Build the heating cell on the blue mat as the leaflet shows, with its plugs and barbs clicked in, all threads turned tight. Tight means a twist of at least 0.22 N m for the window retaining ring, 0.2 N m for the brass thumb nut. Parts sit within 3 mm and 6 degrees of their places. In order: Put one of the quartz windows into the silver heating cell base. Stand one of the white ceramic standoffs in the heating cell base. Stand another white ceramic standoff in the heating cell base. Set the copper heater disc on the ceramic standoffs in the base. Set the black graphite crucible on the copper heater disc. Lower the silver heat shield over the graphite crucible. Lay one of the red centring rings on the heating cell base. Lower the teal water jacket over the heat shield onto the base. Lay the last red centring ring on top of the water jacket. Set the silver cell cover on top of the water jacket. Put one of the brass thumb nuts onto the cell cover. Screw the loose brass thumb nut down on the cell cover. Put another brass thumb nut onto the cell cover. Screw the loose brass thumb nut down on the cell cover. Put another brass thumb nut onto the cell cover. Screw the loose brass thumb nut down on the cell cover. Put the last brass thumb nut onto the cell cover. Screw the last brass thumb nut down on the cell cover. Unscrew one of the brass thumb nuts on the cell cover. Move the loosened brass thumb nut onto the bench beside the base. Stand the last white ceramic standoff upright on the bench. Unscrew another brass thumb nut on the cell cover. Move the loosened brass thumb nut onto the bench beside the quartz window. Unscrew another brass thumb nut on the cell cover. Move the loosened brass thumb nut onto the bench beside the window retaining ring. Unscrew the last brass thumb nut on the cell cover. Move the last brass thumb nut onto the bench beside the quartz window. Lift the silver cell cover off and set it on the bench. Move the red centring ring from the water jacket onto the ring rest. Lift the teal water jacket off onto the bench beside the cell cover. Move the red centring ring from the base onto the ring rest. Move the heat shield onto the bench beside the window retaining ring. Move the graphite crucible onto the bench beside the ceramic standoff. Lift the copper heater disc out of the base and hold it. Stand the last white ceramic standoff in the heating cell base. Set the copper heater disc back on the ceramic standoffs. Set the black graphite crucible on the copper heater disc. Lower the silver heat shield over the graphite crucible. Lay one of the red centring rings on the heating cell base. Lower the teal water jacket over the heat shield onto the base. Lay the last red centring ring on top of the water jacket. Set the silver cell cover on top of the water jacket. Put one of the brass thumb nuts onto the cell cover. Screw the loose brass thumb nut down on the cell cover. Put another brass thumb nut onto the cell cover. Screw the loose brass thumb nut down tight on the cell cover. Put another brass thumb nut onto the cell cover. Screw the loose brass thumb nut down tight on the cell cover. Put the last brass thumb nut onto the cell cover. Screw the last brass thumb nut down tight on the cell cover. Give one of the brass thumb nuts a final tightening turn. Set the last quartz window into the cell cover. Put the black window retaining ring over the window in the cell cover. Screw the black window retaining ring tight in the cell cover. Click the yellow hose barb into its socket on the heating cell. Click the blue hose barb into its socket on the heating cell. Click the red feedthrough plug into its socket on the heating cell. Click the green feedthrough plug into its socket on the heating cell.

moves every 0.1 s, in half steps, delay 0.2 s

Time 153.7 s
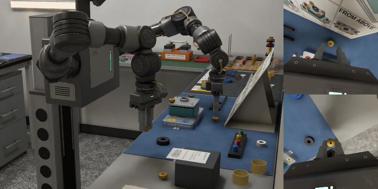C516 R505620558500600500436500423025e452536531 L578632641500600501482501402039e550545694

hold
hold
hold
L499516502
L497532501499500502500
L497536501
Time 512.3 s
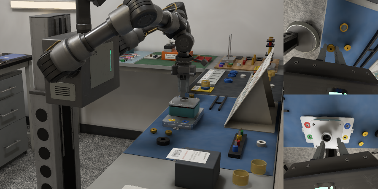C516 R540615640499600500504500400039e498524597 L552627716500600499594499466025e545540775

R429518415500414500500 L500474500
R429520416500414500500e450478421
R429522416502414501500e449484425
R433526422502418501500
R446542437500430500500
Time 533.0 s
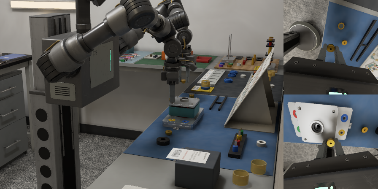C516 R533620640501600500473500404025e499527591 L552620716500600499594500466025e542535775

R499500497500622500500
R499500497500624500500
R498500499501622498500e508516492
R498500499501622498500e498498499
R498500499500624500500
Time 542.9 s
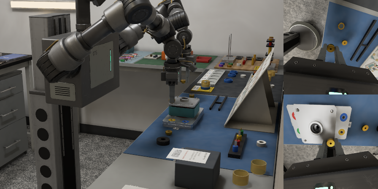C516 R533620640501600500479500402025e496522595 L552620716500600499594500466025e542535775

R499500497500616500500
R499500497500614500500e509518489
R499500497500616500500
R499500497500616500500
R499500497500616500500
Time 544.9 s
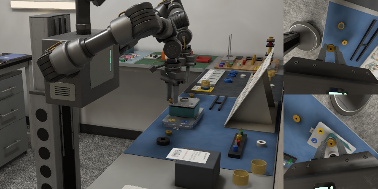C516 R532620640500600500449501586035e502534588 L552620716500600499594500467025e542535774

R496466464500464500500e466456482 L510486407500458500500
R492484436500438500500e468472457 L513480380500444500500
R490502420500422500500e470486442 L517480364500438500500
R488516415500416500500e471494438 L517480360500436500500
R487520417500416500500e471500438 L515480363500438500500
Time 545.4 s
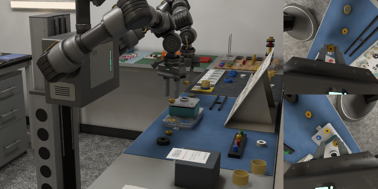C516 R531615629501600500420501560039e494525581 L555616691500600500600500506025e548528750

R488520419500416500500e470500442 L516480368498438499500
R490526420500416500500 L515486374498440499500
R488534424500420500500 L513494389500446500500
R491548442500432500500 L510512424500464500500
R496556464498450499500 L504528463498482499500
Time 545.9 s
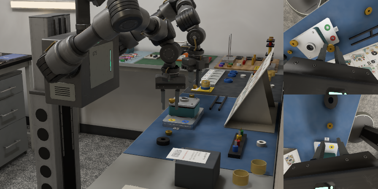C516 R528621607501600501401501489039e487526566 L559612657499600500582500557025e549528717

R500548485498474499500 L504528491498492499500
R501534498 L502518501
R498522499
R498514499500500500500
hold
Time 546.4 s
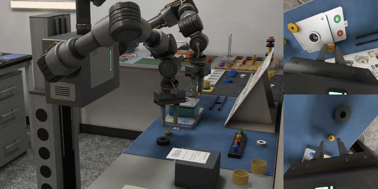C516 R527633602501600500406501466039e489533562 L559618652500600500577500564025e550532712

L501500503
R500500500
R500500500
hold
hold
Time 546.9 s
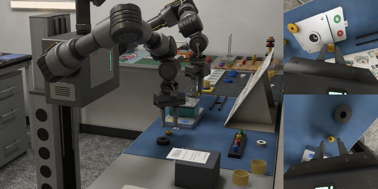C516 R527633602501600500406501466039e489534562 L559618652500600500577500564025e550533712

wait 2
L499502502
L499506502
L499508502
L500508500
L500508500
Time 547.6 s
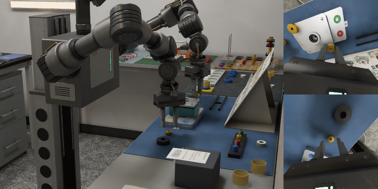C516 R527633602501600500406501466039e490534562 L559618652500600500577500564025e551533712

L500508500
hold
hold
L499502502500550500500e493488497
L499502502500600500500
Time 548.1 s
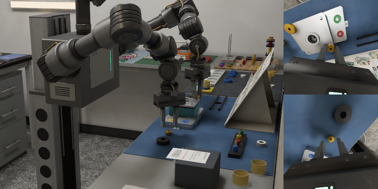C516 R527633602501600500406501466039e490534562 L560620652500600500577500564025e551534712

L499502502500622500500
L499502502501622498500e485478494
L501502503501622498500
L501502503503622499500
L501502503503622499500e482476491
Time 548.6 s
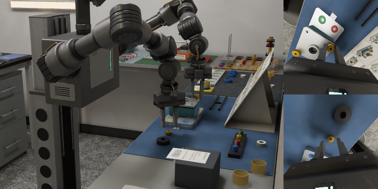C516 R527633602501600500406501466039e490534562 L559620652500600500598500480025e548529711

L503502503500622500500
L503502503500622500500
L503502503501622498500
L504502502501622498500e492490492
L504502502501622498500e499498497
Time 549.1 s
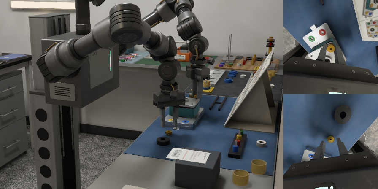C516 R527633602501600500406501466039e490534562 L559620652500600500526500403025e544524709

L504502502501622498500
L504502500501622498500e501502498
L504502500501620498500
L504502500500622500500e501504498
L504502500501622498500
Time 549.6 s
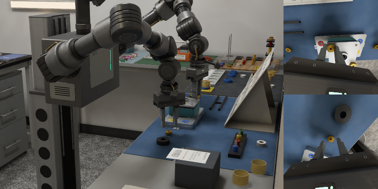C516 R527633602501600500406501466039e490534562 L559620653500600500425500434025e543523709

L503502499501622498500e504506500
L503502497500622500500
L503502497500622500500e504506500
L502502496500622500500
L501502498500622500500e502504501
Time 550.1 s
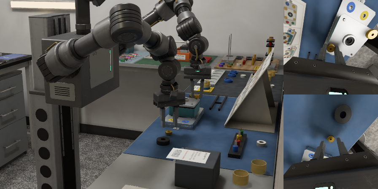C516 R527633602501600500406501466039e490534562 L559620653500600500407500538025e543523708

Re500494506 L501502498498624499500
L501502498500614500500
L501502498500576500500
L501504498500532500510
L501502498500506500500
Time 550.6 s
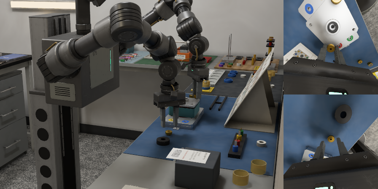C516 R527633602501600500406501466039e489533563 L560620653500600500487500599025e542522708

L501502498500488500500
L500500500500446500500
L500500500498404499500
L500500500498382499500
R500500500 L502500501500378500500
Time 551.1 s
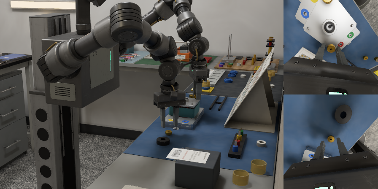C516 R527633602501600500406501466039e489533563 L560621652500600500469500595035e544524709

L502500501500376500500
L500500500500376500500
L499500502500378500500
L499500502500378500500e511516505
L499500502500378500500
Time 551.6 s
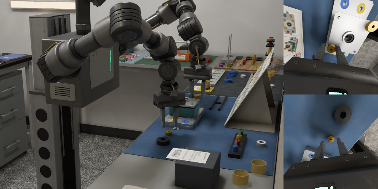C516 R527633602501600500406501466039e489533563 L560621652500600500401500514035e549530711

L500498500500378500500
L500500500500378500500e512518503
L500500500500376500500e502502501
L500500500500376500500
L497500501500378500500e498498499
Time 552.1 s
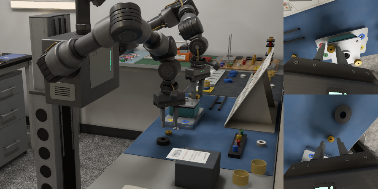C516 R527633602501600500406501466039e489533563 L560621653500600500444500417035e551533712

L498500499500378500500e498498499
L498500499500378500500e496496498
L500500500500378500500e500500500
L500500500500376500500e501500503
L500500500500376500500e500498500
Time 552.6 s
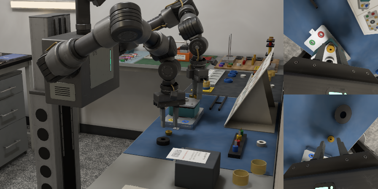C516 R527633602501600500406501466039e489533563 L560621653500600500550500413035e551533711

L500500500500376500500
L500498500500376500500e498498499
L500500500500378500500
L498500499500378500500e498496499
L498500499500386500486e497496501
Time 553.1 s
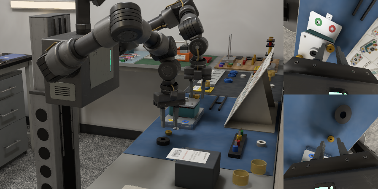C516 R527633602501600500406501466039e489533563 L560620653500600500600500507035e551534711

L500498500500424500500
L500500500500468500500
hold
hold
L499500502500500500500
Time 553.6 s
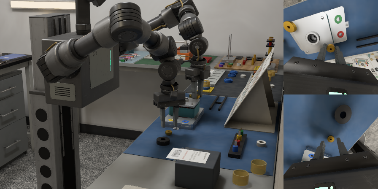C516 R527633602501600500406501466039e489533563 L560620652500600500573500568025e551534711

L499500502500500500496
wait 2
L500500500500550500500
L500500500500598500500e489480495
L501500503500620500500
L501502503500624500500
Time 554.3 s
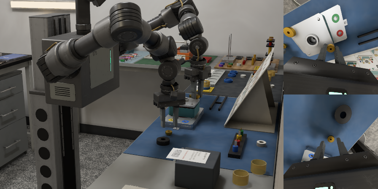C516 R527633602501600500406501466039e489533563 L560620652500600500592500540025e550532711

L501502503500624500500e483476493
L501502503501622498500
L502502501501622498500
L504502502503624499500
L504502502501624498500e480476490
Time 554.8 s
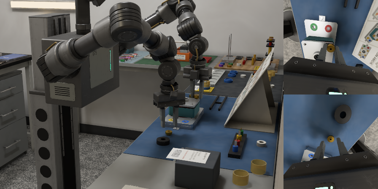C516 R527633602501600500406501466039e489533563 L559620652500600500576500435025e546527710

L504502502501624498500e485482494
L504502502501622498500
L504502502500622500500e502502501
L504502500500622500500
L504502500501624498500e504504502
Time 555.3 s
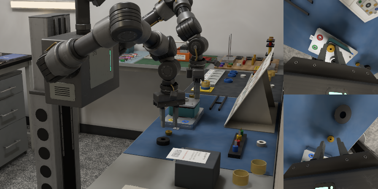C516 R527633602501600500406501466039e489533563 L559621653500600500475500403024e543523708

L504502500501624498500
L503502499500622500500e502502501
L503502499500622500500
L503502499500622500500e504504502
L503502499500622500500
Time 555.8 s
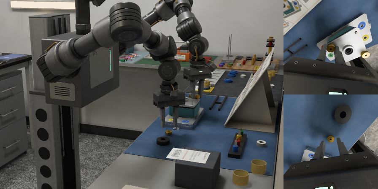C516 R527633602501600500406501466039e489533563 L559621653500600500402500481024e543523708

L503502499500624500500e505506504
L501502498500624500500
L501502498500624500500e504504502
L501502498500624500500
L501502498500614500500
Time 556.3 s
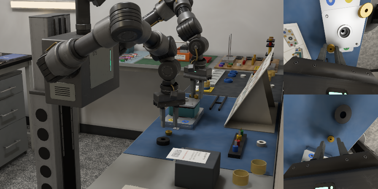C516 R527633602501600500406501466039e489533563 L560621653500600500439500580024e544523708

L500502500500576500500
L500502500500532500510
hold
L500502500500490500500
L500500500500446500500
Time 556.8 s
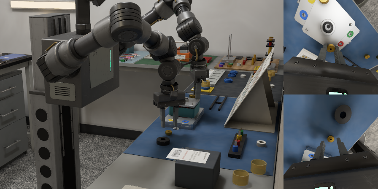C516 R527633602501600500406501466039e489533563 L560621653500600500492500600029e542522708

L500498500500402500500
L500500500500380500500
L500500500500378500500
L500500500498378499500
L500500500498376499500e512518507
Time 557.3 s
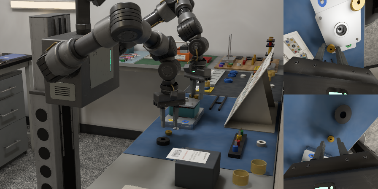C516 R527633602501600500406501466039e489533563 L560621653500600500423500563034e546526709

L500500500500378500500
L500498500500376500500
L500500500500378500500
L500502500500378500500
L500500500500378500500e511518500
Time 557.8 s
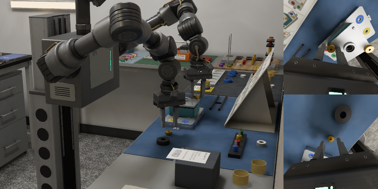C516 R527633602501600500406501466039e489533563 L560621653500600500410500457034e550532711

L500500500500378500500e501500498
L500500500500376500500
L498500499500378500500e498498499
L500500500500378500500e498496499
L500498500500378500500e500498500
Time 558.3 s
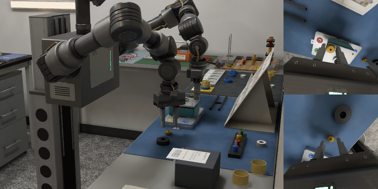C516 R527633602501600500406501466039e489533563 L560621652500600500499500400034e551534711

L497500501500378500500e500500500
L500500500500378500500
L500500500500376500500e498498499
L500500500500376500500
L500498500500376500500e497494501
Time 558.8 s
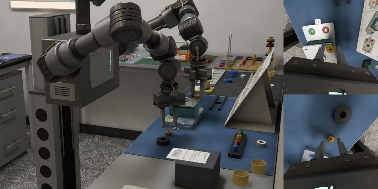C516 R527633602501600500406501466039e489533563 L560621652500600500589500454034e551534711

L500500500500378500500e498496504
L500500500500378500500e499498502
L498500499500386500487e499500502
L500500500500424500500
L499500502500468500500
